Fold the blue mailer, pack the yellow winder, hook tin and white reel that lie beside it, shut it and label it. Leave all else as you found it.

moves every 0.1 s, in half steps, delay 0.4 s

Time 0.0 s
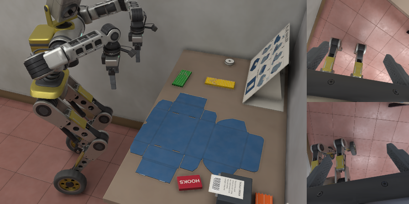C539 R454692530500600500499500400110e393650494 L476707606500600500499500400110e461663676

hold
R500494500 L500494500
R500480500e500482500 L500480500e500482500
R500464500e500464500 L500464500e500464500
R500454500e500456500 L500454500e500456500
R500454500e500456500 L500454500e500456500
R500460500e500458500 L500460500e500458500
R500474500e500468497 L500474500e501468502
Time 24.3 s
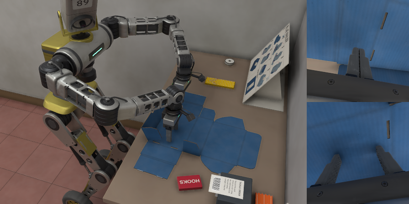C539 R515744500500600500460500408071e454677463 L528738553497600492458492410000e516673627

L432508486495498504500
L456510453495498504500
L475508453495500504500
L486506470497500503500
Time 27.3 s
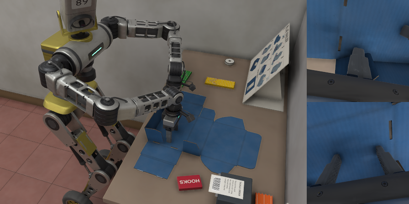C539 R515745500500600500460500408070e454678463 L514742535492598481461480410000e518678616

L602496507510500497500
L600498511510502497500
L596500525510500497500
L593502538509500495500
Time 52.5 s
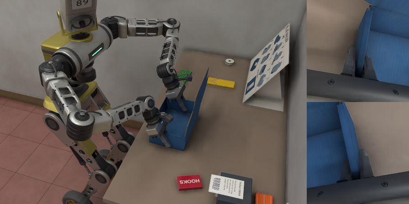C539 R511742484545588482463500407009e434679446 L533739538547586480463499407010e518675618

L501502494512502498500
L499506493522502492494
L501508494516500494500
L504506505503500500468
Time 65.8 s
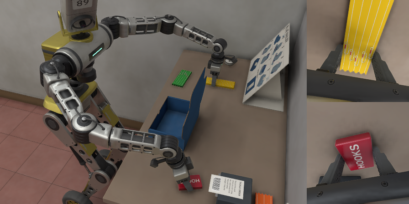C539 R527744437537593503491500600056e437684449 L577745599500600500468500405057e515677634

R440434528502468499500 L444430463501542502500
R418464539500468500500 L424460448501544502500
R407488545500468500500 L415486443500542500500
R403500549501468502500 L409500440498542501500e490494519
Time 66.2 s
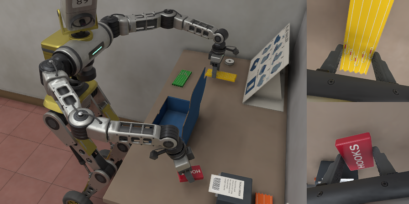C539 R527729437536593506482500598056e436677447 L576729599500600500455500411057e514669636

R405500552501468502500 L408502438500542503500e495490507
R420502566501468502500 L411502436501542502500
R439502574501468502500 L416500432498542501500
R467502551501480502500 L425502424498542501500
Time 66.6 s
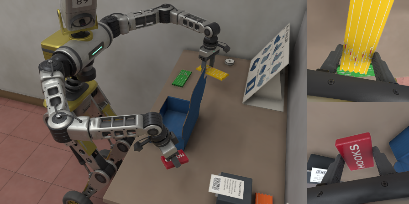C539 R510719445535593515459501591056e419674439 L561719589501600500429501430057e512666642

R490502519 L435502414501542502500
L448500405501542502500
L459500399498542501500e521490418
R500500500 L465500397497542500500
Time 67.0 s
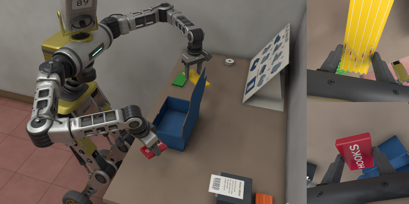C539 R493719459530593522438501578056e406675436 L541719575501600500410501456057e512664641

L465498397499540498500
L465500397500540500500
L466502399500542500500
L470508413498538501500
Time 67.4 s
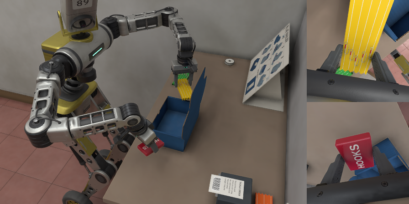C539 R492720461528593524436500577056e405675436 L529720555500600500401500488057e517663626

L474514431498532501500e491504435
L485514453499522498500
L490508472499514498500
L495504488
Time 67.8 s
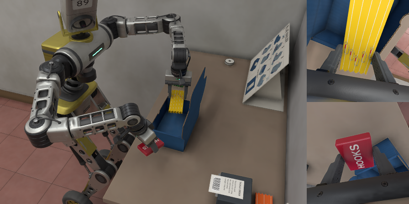C539 R492720461529593524436500577056e405675436 L521719532500600501402500519057e518664604

hold
hold
L501536502
L500574500
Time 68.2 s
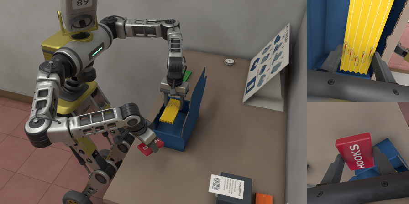C539 R492720461529593524436500577056e405675436 L517722521500600500407500537057e516665593

L500588500
L498580501
L498558501
L500534500e499510498
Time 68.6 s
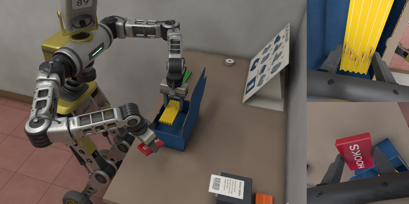C539 R491720461529593524436500577056e405675436 L517723520500600500407500538057e516667592

L500516500
L500504500500500500511
hold
hold
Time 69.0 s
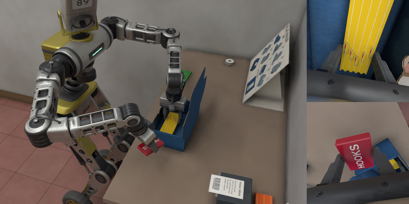C539 R492720461529593524436500577056e405675436 L516742520500600500407500537057e515676592

hold
hold
hold
R517498543500486500500 L500472500
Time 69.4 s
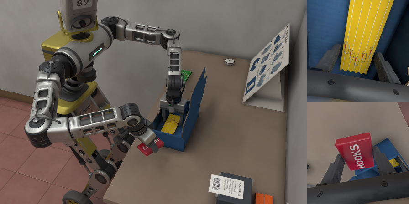C539 R491720461529593524436500577056e405675436 L516744520500600500407500537069e515676591

R533498584500472500500e563498510 L501442502
R543500599500468500500 L503418503
R547500596500470500500 L508406509502500499500
R548500593500468500500 L526420535506508498500
R548500593500468500500 L546450566512516495500e506462542
R545510590502470499500 L560480585516524492500
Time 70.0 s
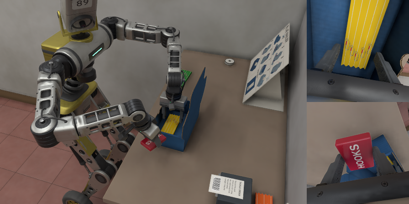C539 R495720470526593527428500570056e412675437 L516738520500600500407500538068e516673592

R539522576500472497500 L563502593521530488500
R524542545499482498500 L565512594523532487500
R507560515500494500500 L566510593521532485500
R498570501 L565510592520532484500e499488555
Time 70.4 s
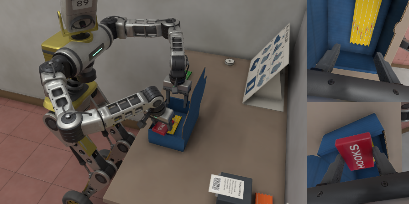C539 R506720491518593532414500550056e430676444 L522722528502600504410500543068e517664598

R499566498 L565510592520532484509
R500548500 L566510593519530482500
R500530500 L563512593518530480500
R499516498 L564510590515530480500
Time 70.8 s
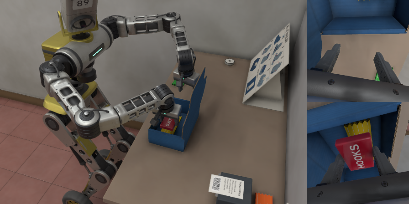C539 R512729502514593534407500538056e440681450 L537723549515597518422501563068e518663610

R499506498500500500511 L564510590513530479500e482498572
L564510590512532477500
R500496500 L564510590511530478500
R500474500 L561510590509520485500
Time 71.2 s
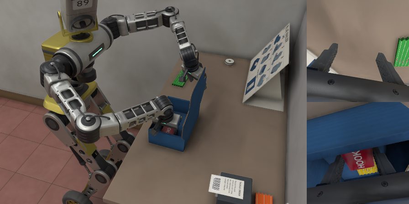C539 R511740502514593534407500538056e439686451 L551725569533591525440500580077e517662624

R500444500 L562510589504512492500
R499422496 L562510589
R497412490 L561512590e481504531
R488426463 L561510587
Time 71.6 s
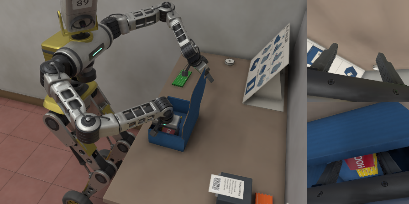C539 R511740502514593534407500538067e439686451 L566727589553581523460500592077e511663641

R478450432 L561508587
R470474413 L561508587
R469490406e447488471 L562510589
R469498406 L562510589
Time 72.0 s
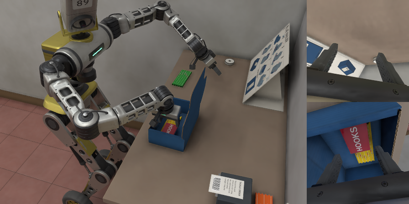C539 R511725501514593534407500538067e439679449 L580730609557579521465500594077e506665652

R471498408 L560510585
R473498416 L555508576
R476498429 L548506564
R484500449 L532504546
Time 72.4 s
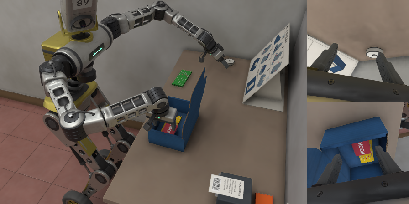C539 R505718483514593534407500538067e429676443 L594732628557579521465500594077e504667654

R490500469 L520502525
R494500487 L509502511502500499500
hold
hold
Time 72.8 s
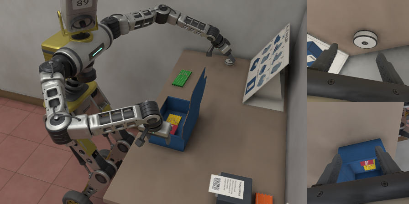C539 R499717466514593534407500538067e420675439 L605734644557579521465500594077e507671651

hold
hold
hold
L500520500
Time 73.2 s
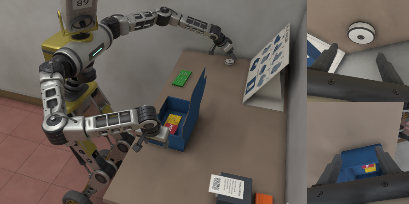C539 R497717461514593534407500538067e418675439 L609734649558579522465500594077e508672649

L497538500e504508492
L497540500
L500530500
L500520500
L500510500
